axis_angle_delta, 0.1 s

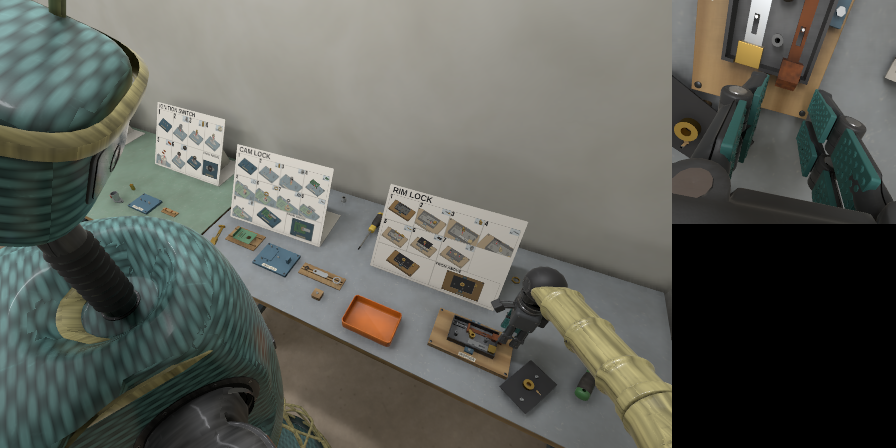R 779 -215 79, 0 1 -100, 88 47 0, 37. Base. Camera 152 -338 976, 37 60 -71, 83 -56 -3

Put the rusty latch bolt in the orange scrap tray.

position: 0.2 -0.6 -2.0
base: 0.0 0.0 0.0
